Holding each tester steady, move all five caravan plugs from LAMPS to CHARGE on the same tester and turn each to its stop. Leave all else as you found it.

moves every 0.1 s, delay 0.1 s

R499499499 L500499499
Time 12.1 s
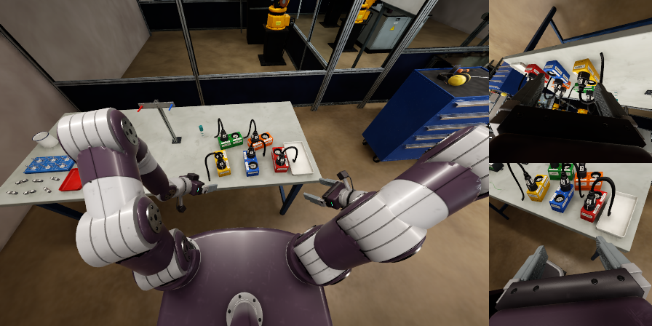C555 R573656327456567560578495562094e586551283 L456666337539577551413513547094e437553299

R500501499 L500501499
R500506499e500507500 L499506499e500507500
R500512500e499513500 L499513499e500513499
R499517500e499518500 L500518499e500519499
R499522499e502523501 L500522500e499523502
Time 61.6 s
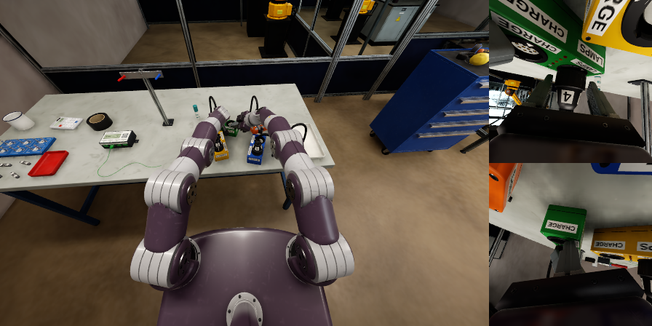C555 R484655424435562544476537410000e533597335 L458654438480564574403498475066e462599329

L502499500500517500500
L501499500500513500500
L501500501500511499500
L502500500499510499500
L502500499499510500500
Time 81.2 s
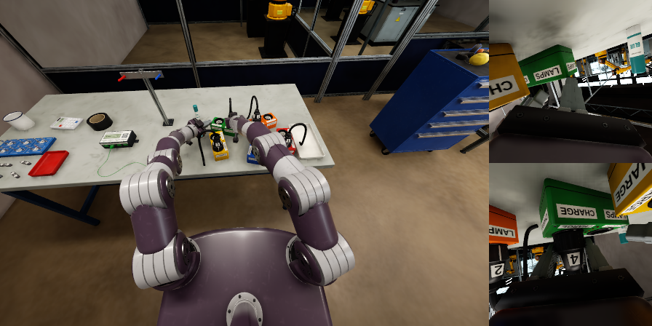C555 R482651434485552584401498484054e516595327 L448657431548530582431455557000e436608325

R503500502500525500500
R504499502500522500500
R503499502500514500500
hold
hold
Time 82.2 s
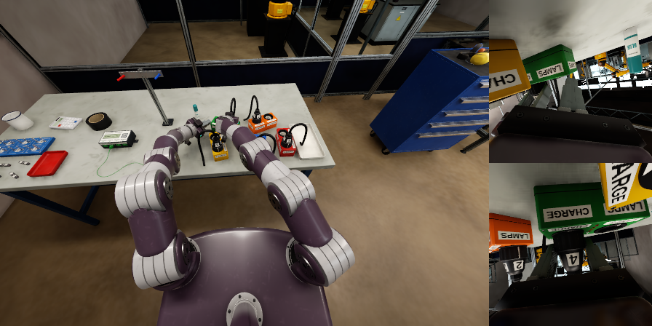C555 R483651433510553584401499513054e509600326 L447654427547533582431456558000e437601320

R499499500500490500500 L496486489
R500499505500487500500 L498491493
R500499509499488500500
R499499511499487500500 L501499499
R498500511500486500500
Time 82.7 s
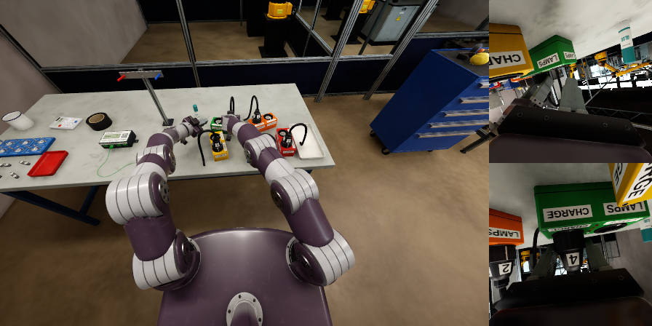C555 R482651438492554584400499492054e514598329 L445650424547534581431456558000e436598318

R498500510500487500500
R499500509500488501500
R500500507500490501500
R500500505500493501500
R500499503500496501500
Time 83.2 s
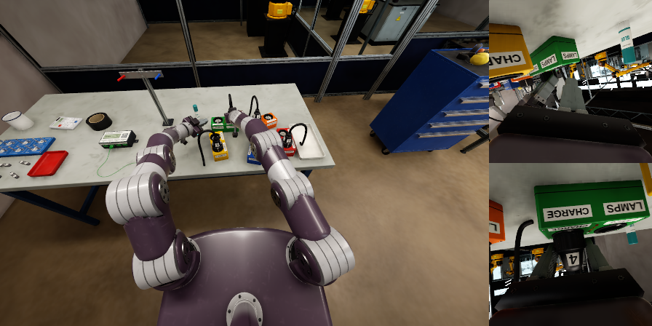C555 R481651443476554581404499472054e518599334 L445650424547534581432456558000e436598318

hold
hold
hold
R500499497500500501522
hold
hold
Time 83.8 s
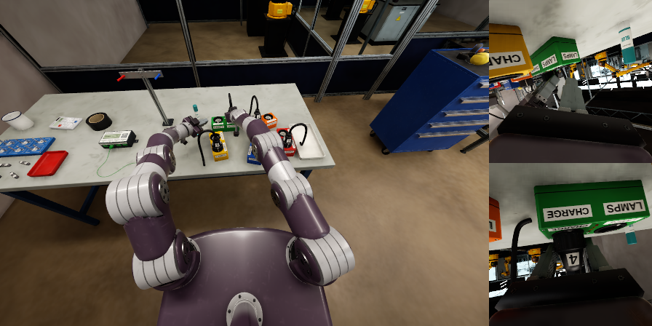C555 R481651443475553581404499471075e519600334 L445650424547534581432456558000e436598318

hold
R501499497 L501498498499500499500
R502497494 L501493496497498496500
R504494490 L502487494493497493500
R505491487 L503481491490496489500
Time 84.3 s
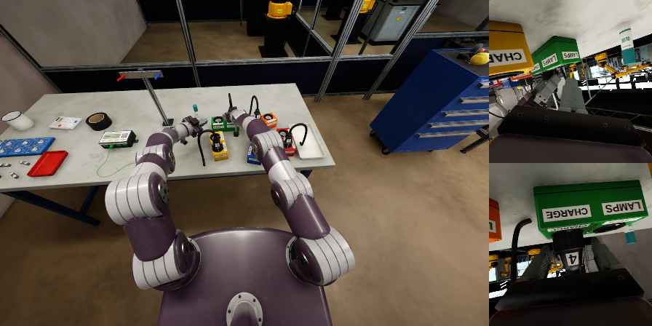C555 R481651442474553581404498471076e519596333 L445648423547535581429461558000e436594317

R505491485500501501500 L503477490488495486500
R505491485499502502500e501480494 L503477489487495485500e500474497
R505492486499503503500e501479495 L504478489487495485500
R505490487499504504500 L504477490487495485500
R509493484496507508500 L505479487485493484500
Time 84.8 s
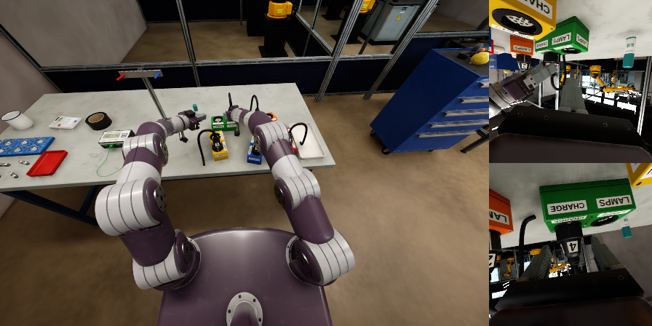C555 R484646437475554581404496473076e520586331 L447637419549540578417494555000e436580315

R511487486495510513500 L505474486483492482500
R514486487494513517500 L507474485482492480500
R516486489492515520500 L507476485483491480540
R516486492491517521500 L507479486484491482540
R515487493491517521500 L508483487484493484540
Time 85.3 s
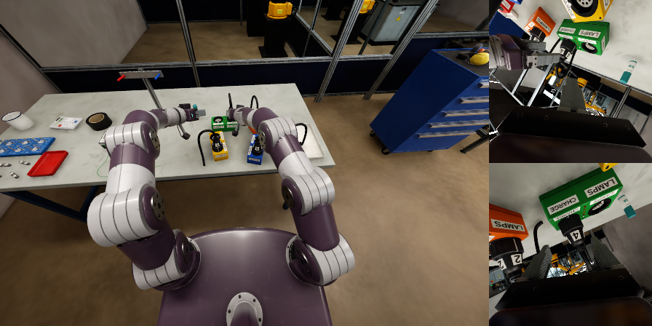C555 R489640432477555580406466497076e523576326 L449625411552545573415539536028e438567309

R513490494493514518500 L507487490487494487536
R510492495495511514500 L505489493490495490500
R509493495496510512500 L504491493492496492500
R509494495495510511500 L504492493492496492500
R509494496495509511500 L505492493492496492500
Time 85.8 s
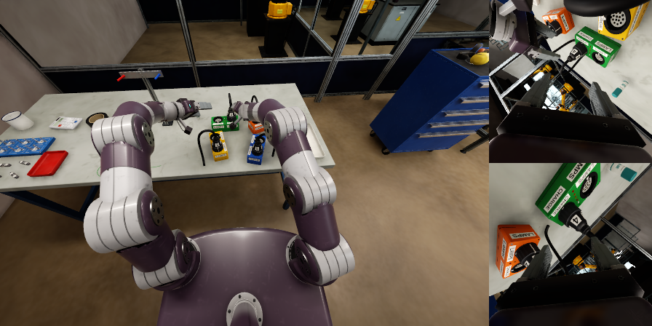C555 R495635429479558579423441522076e526569325 L452619407554548569423562517076e439561306

R509494496495509512500 L505492493492495491500
R509494496495509512500 L505491493492495491500
R510494496494511514500e505495497 L506491492490494490500e502493497
R513493496493514517500e508498497 L507490491487493487500
R516492492490518523500e510494494 L509491489484491485500
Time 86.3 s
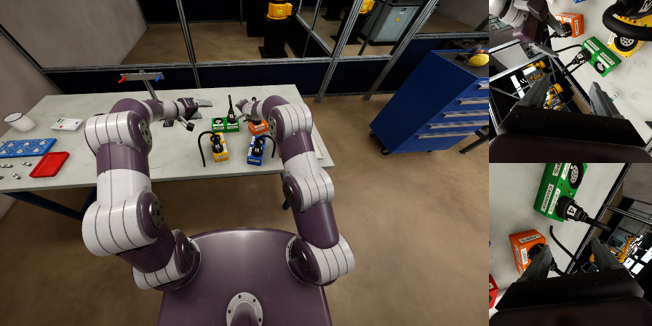C555 R499634428480560578442429540076e528567324 L454616404555550567436576497076e440557304

R517486492490520527500 L509487489483490484500
R516490493491519526500 L510490489481489484500
R516494495491517523500 L510493490480489484500
R516497495491517522500 L509496490480489484500
R516499495492517522500 L508498490480488484500
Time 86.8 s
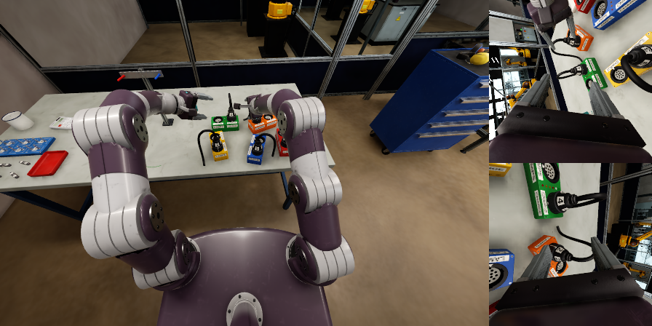C555 R508629426478563574493423563076e534561322 L459610399558554561465584458076e441551301

R515500495492517521500 L509500490479487484500
R515500497492517521500 L509501491479487485500
R514503498492516521500 L509504491479487486500
R514506499492516521500 L508507491479487486500
R512508500492516521500 L508509491479487486500
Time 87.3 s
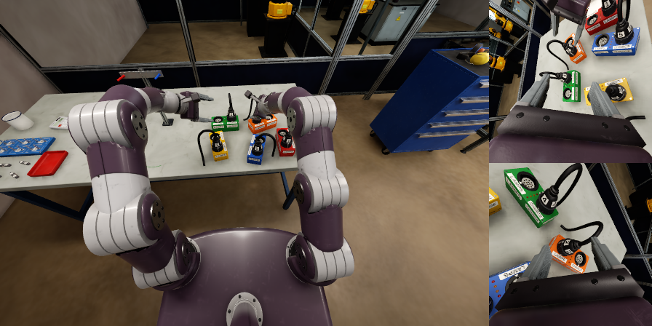C555 R515630424475565572543441568076e538561322 L464612394560559553503565424076e443549301

R511510501491516520500 L508511490479487487500
R510512502491516521500 L507512490479486487500
R510514504492516521500 L507514490479486487500
R508514505492515519500 L507515491479487488500
R507514505492514517500 L507515492481488489500
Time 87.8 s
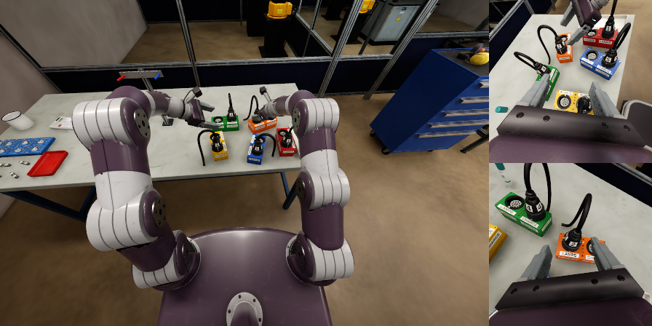C555 R521637426470565570579476557076e542566326 L467619389563563545537527411076e443550304

R506512504494512515500 L505513492484489491500
R504509503496509512500 L504510493488492493500
R502505501497506508500 L503506495492495496500
hold
hold
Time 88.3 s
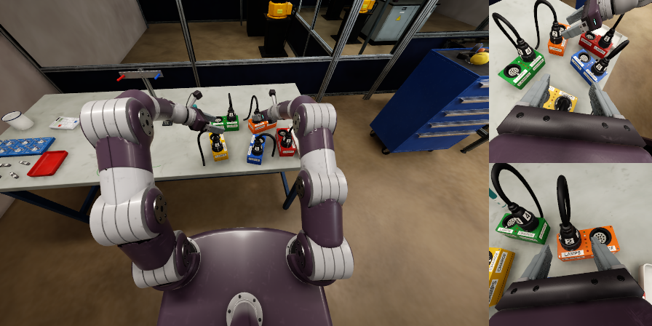C555 R523642428467565569590500543076e544570328 L470625387565565540552500415076e443551305

hold
hold
hold
R502499499
hold
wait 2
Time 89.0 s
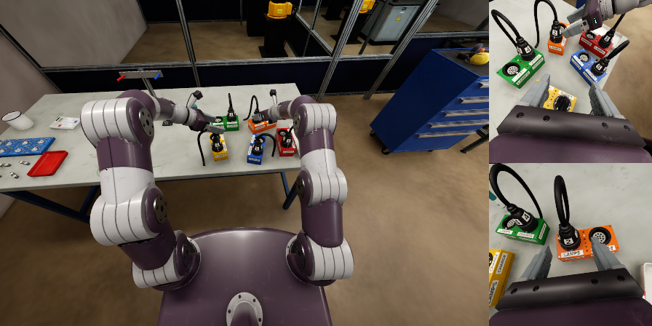C555 R523642429467565569590500543076e544570329 L470625387565565540552500415076e443551305

R497504503
R494509507501500501500
R491513511
R490514514
R491513514501501500500
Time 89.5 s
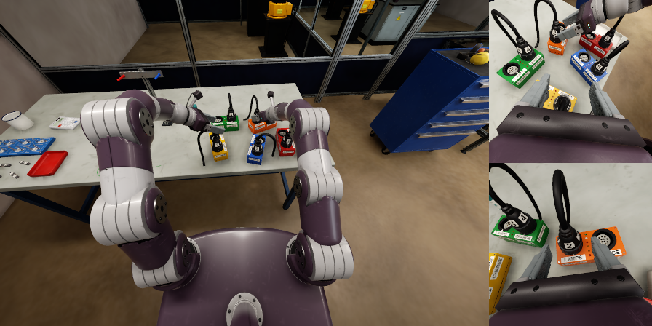C555 R520647434467564569590501543076e542578332 L470625387565565540552500415076e443551305

R492511512
R495507509
R497505506
hold
hold
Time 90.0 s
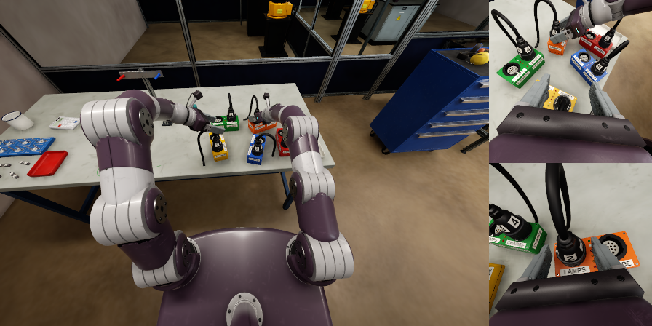C555 R517652438467564570591500542076e541585335 L470625386565565540552500415076e443551305

R500499499
R500499499500500500460
R500499498500500500460
R500499498500500501460
R500500498500500501490
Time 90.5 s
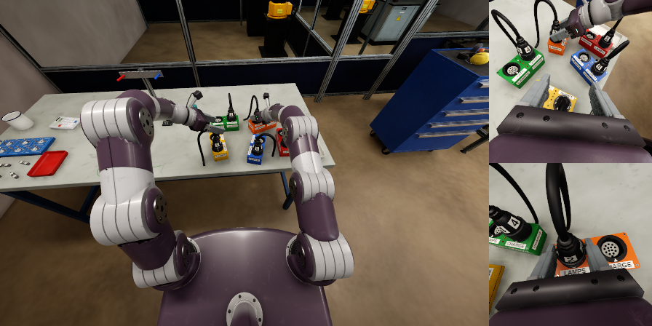C555 R517652438467564570591500542054e541585335 L470625386565565540552500415076e443551305

R500500498500500500490
R500500498500500500490
hold
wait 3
R498499496500502500500
R495499493500505500500
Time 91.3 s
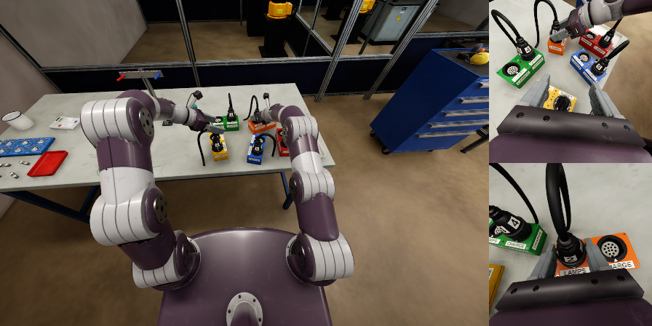C555 R517652438468564570591500541054e540585335 L470625386565565540552500415076e443551305

R491499490500507500500
R488499489500509500500
R487499488501511500500
R487499487501511500500
R488499486500511500500
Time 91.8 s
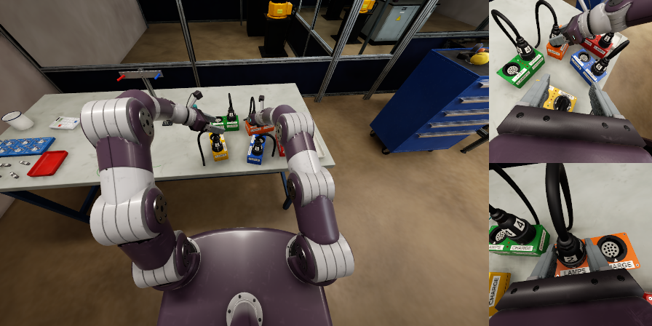C555 R512652433481563575597501524054e533579332 L470625387565565540552500415076e443551305

R488499486500512500500
R489499486500511500500
R490499487500510500500
R492499489500508500500
R494499492500506500500
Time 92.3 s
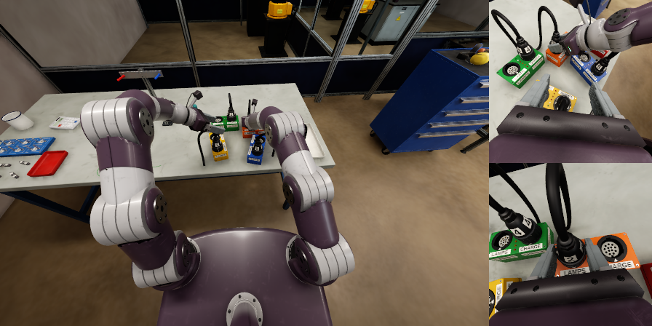C555 R506652428496564577600501505054e525576328 L470625387565565540552500415076e444551305

R497499495
R500499497500501500500
hold
hold
R501499498500500500522
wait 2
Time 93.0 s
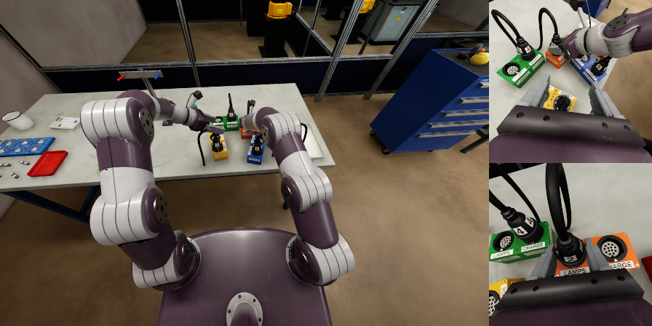C555 R505652427497564577600501503075e524576328 L470625387565565540552500415076e444551305

hold
R501494493501500499500 L501499502500500499500
R501484482501499497500 L502497507
R501477478502496493500 L502496509499500499500
R502477481504493487500 L503496508
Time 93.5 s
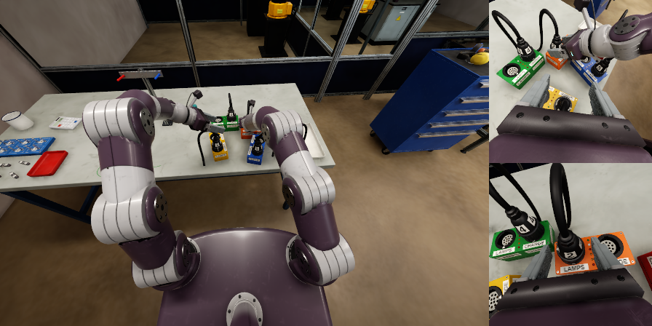C555 R505647422498563578600498504076e524569323 L470624389566564539552499415076e443553307

R502478487507490482500 L503498507
R502477491509487476500 L503498507500499499500
R502477494509485473500 L503498506
R501477495509485472500 L503498505
R501477496510486472460 L503499504500500500500
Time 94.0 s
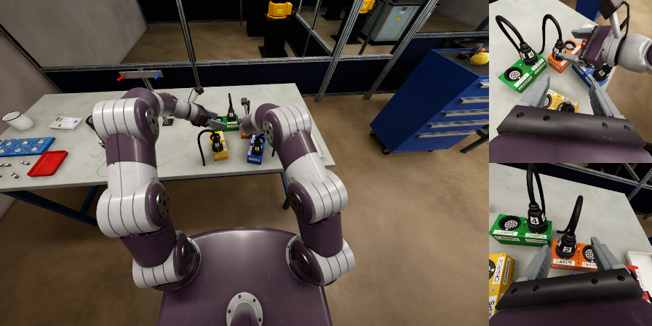C555 R506635417503551586587457522076e523563316 L471623393566564539552497415076e444554310

R501477497510486471460 L503499503
R501478497510486471460 L504499503
R501477496510486472464 L504499504500500500500
R501477496510486472500 L504499504
R502477496510486471500 L505500504
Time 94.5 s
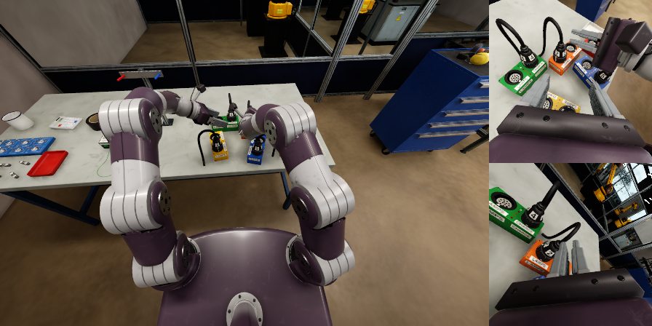C555 R506623415502532595544415528000e524559312 L473623396567564538552497415076e444556312

R502477496510486472500 L505500504
R502476495510486472500 L506500504
R502477495510486472500 L507501504
R502477494510486472500 L507502504
R502478494509486472500 L507502504
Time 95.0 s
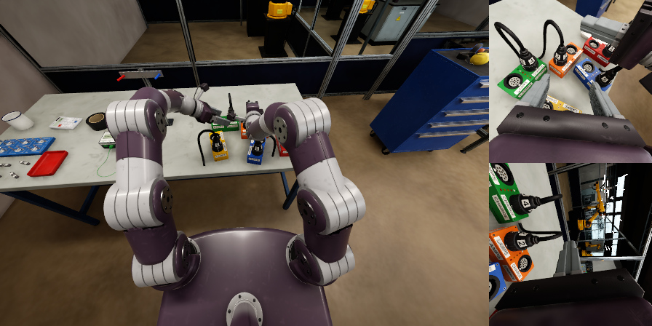C555 R507611413490516598487402515000e530554309 L476624399567564538552497415076e446558314

R502479494509486472500 L507502505
R503480495510485472500 L507502505500499500500
R503482495510485472500 L508502505
R503485495510484472500 L508503505
R502488495510484473500 L507503505
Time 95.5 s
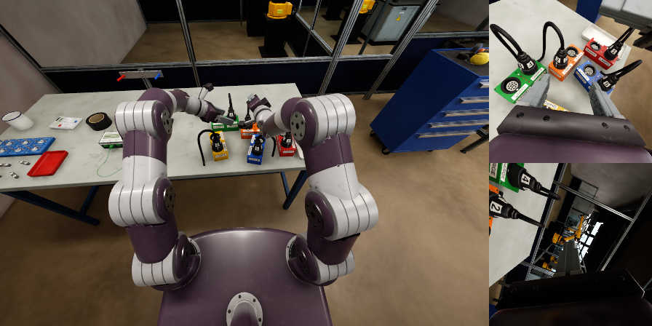C555 R508601411470510595437423488000e537549305 L479626402566564539553497415076e447560317

R502491496510484473500 L507504506
R503493497510484473500 L506505505
R504497498511483474500 L506505505
R504500498511482475500 L506504505
R504502498511482475500 L506505506500500501500
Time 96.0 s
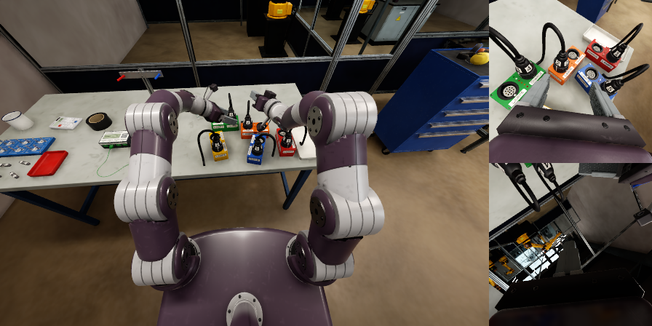C555 R509598409451513586417463458000e542549305 L482629405566564539553497415076e449563320

R504506499512482475500 L506505506501500501500
R505508500513481475500 L506506506
R506511500512481475500 L505505506
R507514500512481476500 L505506505
R507516501513481476500 L506506505
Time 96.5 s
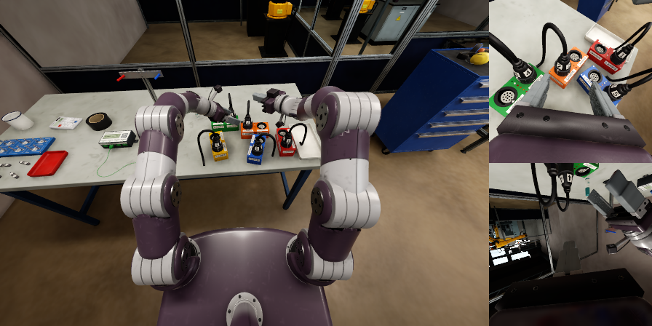C555 R512602410432524570431514429000e548552311 L485632409566565539553498415076e450567323

R509519502513480476500 L506507506
R510522503513480476500 L505506506501500500500
R512525504513480477500 L505507506
R513527504513480477500 L506507506
R514528504513480477500 L506507506501500500500
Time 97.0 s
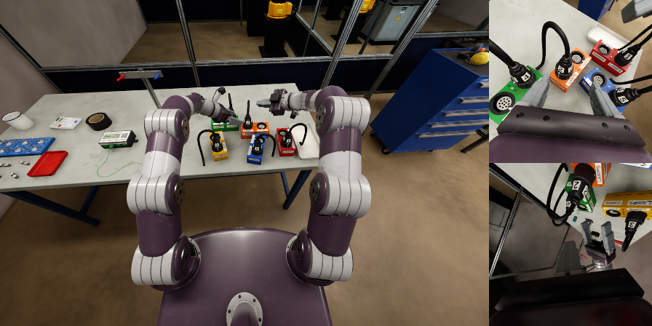C555 R517613412425542550477555420000e553561320 L488636413566564539553498415076e452572326

R515530504513480477500 L506507506
R517532504513480477500 L506507507
R518533504512480477500 L506508507
R519533504512481478500 L505508506501500500500
R518531502511481479500 L505507506
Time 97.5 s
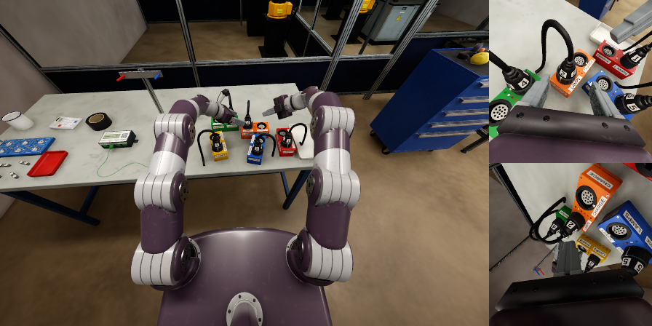C555 R527632415434567534539570440000e556576330 L492641417566564539552499415076e454579330

R516527501510484482500 L505505505
R513521500508487486500 L504504503
R508513499505492490500 L502502502
R503505499
hold
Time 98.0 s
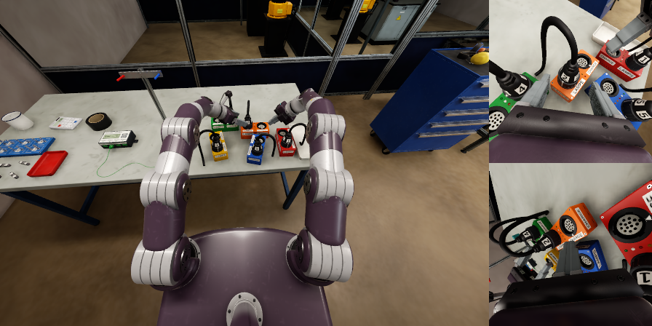C555 R534644416446578530569562463000e556581332 L494644420566564540552499415076e455583331

R499499498500500500500
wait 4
L499498498
hold
hold
hold
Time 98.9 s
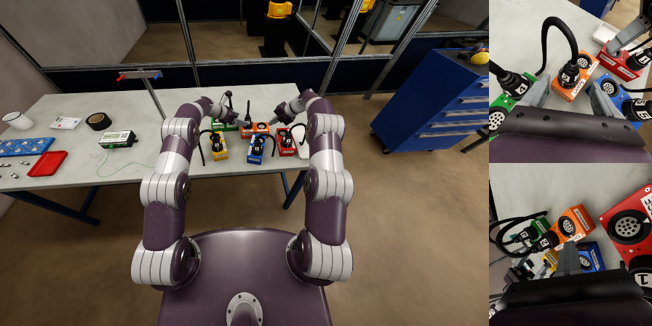C555 R534644416446579530569562463000e556581332 L494644420566564540552500415076e455583331

R497506501 L504504502
R494513503 L509508505501500501500
R493518504 L513512508501499501500
R494519503500501500500 L515513510501499501500
R496515502 L514513509501499501500
R496512500 L512511507
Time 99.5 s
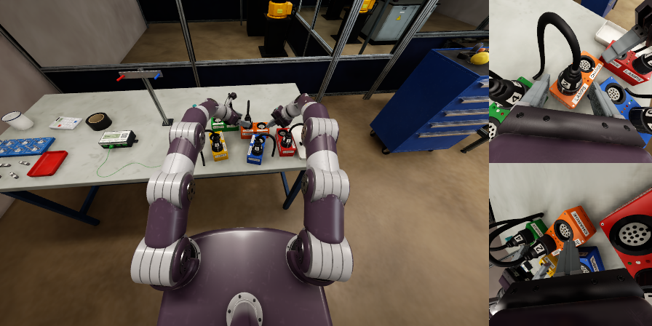C555 R531653418446579530569562462000e555588335 L500650424564565541553501415076e459592334

R497512499 L509508504
R499515499 L506505502
R500510499 L503502500
R500510498
hold
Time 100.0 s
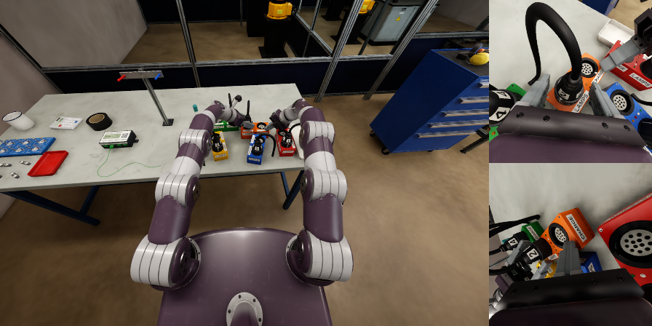C555 R531656420445578531569563463000e555591337 L504653427564565542553502415076e461598337

L500500501500500500460
L500500500500500500460
L500500500500500500460
L500500500500500500490
L500500500500500500490
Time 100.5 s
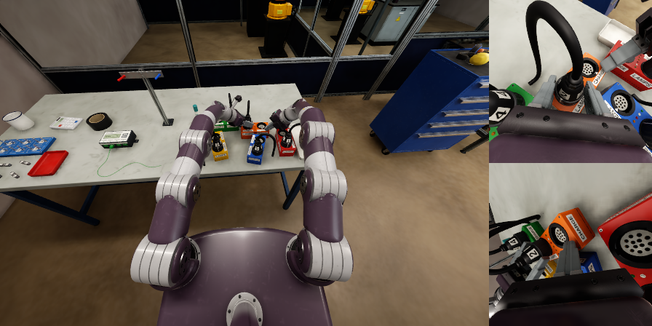C555 R531656420445578531568563463000e555591337 L504654427564565542553502416054e461599337

L500500500500500500490
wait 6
L501501501
hold
hold
R500512498
R500513498 L501501502500499500500
R500514498 L501500502500491500500
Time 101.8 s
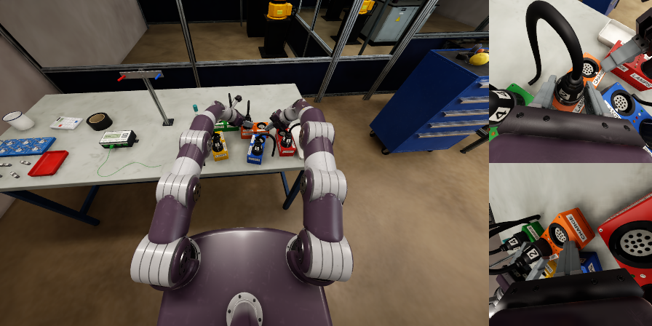C555 R531656420445578531568563463000e555591337 L504654428564565542553502416054e461599337

L500500503500482499500
L500499504500475499500
L499499504500471500500
L499499504500472500500
L499499503500477500500
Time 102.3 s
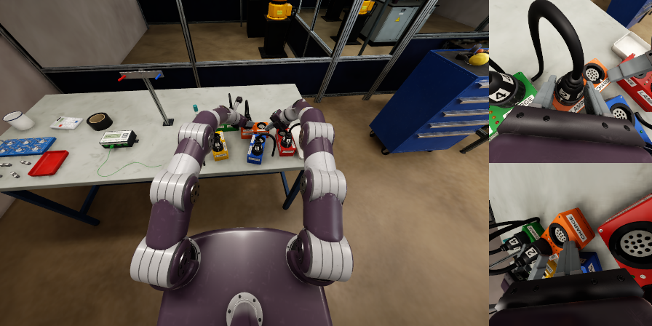C555 R531656420445577531568563463000e555592338 L503653429545564562580502440054e468585332

L500500502500486499500
L500500502500495499512
hold
hold
hold
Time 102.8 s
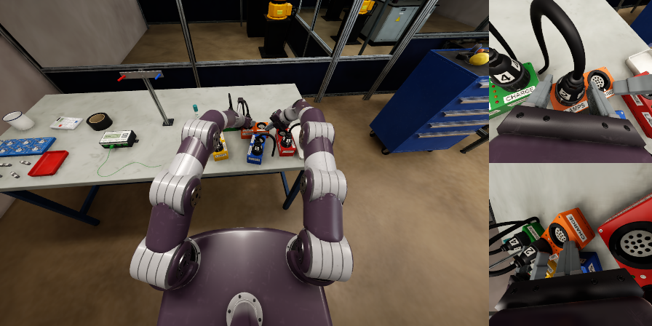C555 R531656420445577531568563463000e555591337 L503653429535564568589501454066e470583330

L501500500501501500500
L501500500500509501500
L502499500500518501500
L502500500500525500500
L502500499500528500500
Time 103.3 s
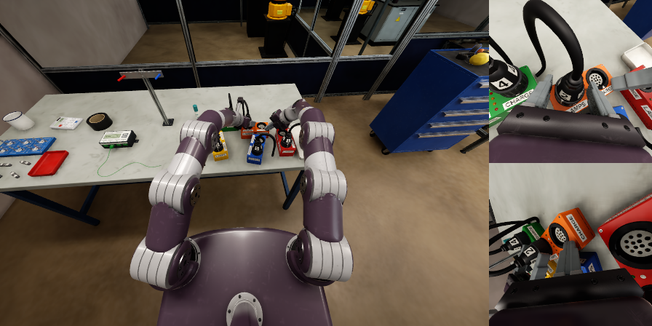C555 R531656420445577531568563463000e555591337 L503653429546564561579502439066e466587333

L501500498499527500500
L500500498499522500460
L500501499500513500460
L501501499500505500460
L500501500500501500490
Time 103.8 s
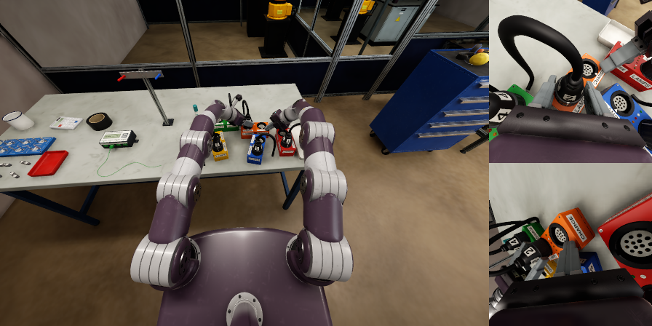C555 R531656420445577531568563463000e555591337 L504653428564565540552501414054e461601338

L500501500500499499490
L500500501500491499490
L500500502500482500500
L499500502500475500500
L499500502500473500500
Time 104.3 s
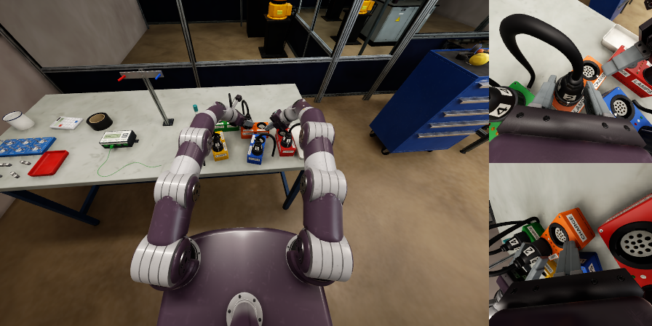C555 R531656420445577531568563463000e555592337 L504653429557564552566501425054e464590334

L499500501500474500500
L499500501500478500500
L499500500500487500500
hold
hold
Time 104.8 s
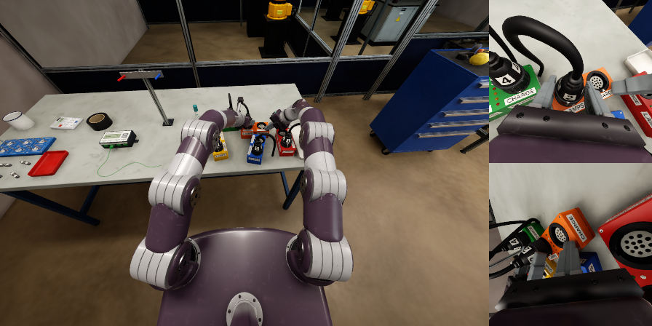C555 R530656420445577531568563463000e555591337 L503652429535564569589502454054e470583330

hold
L500500500500500500512
hold
hold
hold
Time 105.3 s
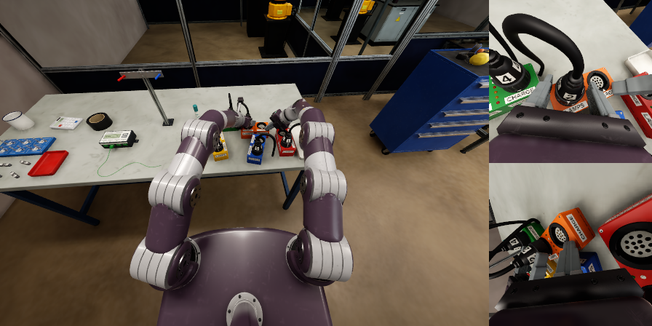C555 R531656420445577531568563463000e555591337 L503652429535564569589502454066e470582330

L501500500500501500500
L501500500499509500500
L501500500499518501500
L502501500500525501500
L502500499500528500500
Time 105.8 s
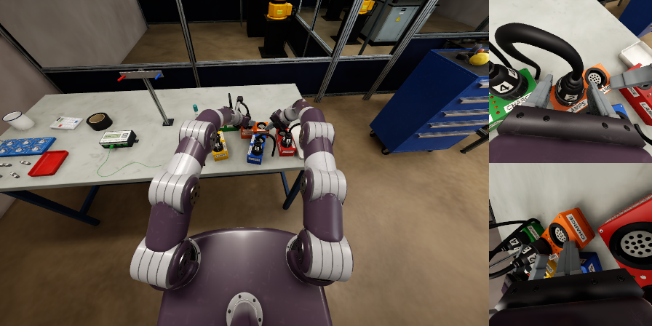C555 R531656420445577531568563463000e555591337 L503652429549565559576502435066e466587333

L502499498500527500500
L501500498500522500460
L500501498499513500460
L500501499499505499460
L500501499500501499490
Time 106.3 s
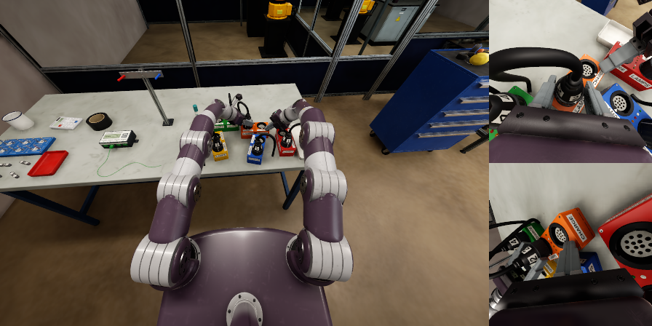C555 R531656420445577531568563463000e555591337 L504652428565565540552502414054e461601337

L500501499500499499490
L500500500499494500490
L500500501499487500500
L499500501500481500500
L499500501499479500500
